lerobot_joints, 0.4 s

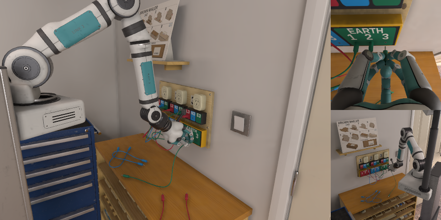R joints 34 48 123 -11 -41 146, 559 -294 198, 69 -31 -65, -72 -31 -61, 15, tips 0 -18 147, 17 -5 147, 4 7 143, 12 -17 93, -10 -2 144. Torso joints 942. Camera -250 -697 593, 81 53 -26, 55 -84 2
{"j1.pos": 33.6, "j2.pos": 47.9, "j3.pos": 123.2, "j4.pos": -10.8, "j5.pos": -40.6, "j6.pos": 146.5, "grip.pos": 10, "thumb_x.pos": 0.0, "thumb_y.pos": -17.9, "thumb_z.pos": 146.7, "index_x.pos": 17.5, "index_y.pos": -5.4, "index_z.pos": 146.7, "middle_x.pos": 4.3, "middle_y.pos": 6.9, "middle_z.pos": 143.5, "ring_x.pos": 12.4, "ring_y.pos": -16.7, "ring_z.pos": 93.4, "little_x.pos": -10.2, "little_y.pos": -2.2, "little_z.pos": 144.1, "t1.pos": 942.0}

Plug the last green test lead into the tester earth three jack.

{"j1.pos": 33.2, "j2.pos": 47.9, "j3.pos": 121.0, "j4.pos": -10.7, "j5.pos": -36.6, "j6.pos": 146.7, "grip.pos": 8, "thumb_x.pos": 0.0, "thumb_y.pos": -18.0, "thumb_z.pos": 146.7, "index_x.pos": 17.4, "index_y.pos": -5.3, "index_z.pos": 146.7, "middle_x.pos": -3.2, "middle_y.pos": 0.9, "middle_z.pos": 137.1, "ring_x.pos": 12.5, "ring_y.pos": -16.8, "ring_z.pos": 93.4, "little_x.pos": -3.3, "little_y.pos": 1.8, "little_z.pos": 139.6, "t1.pos": 942.0}
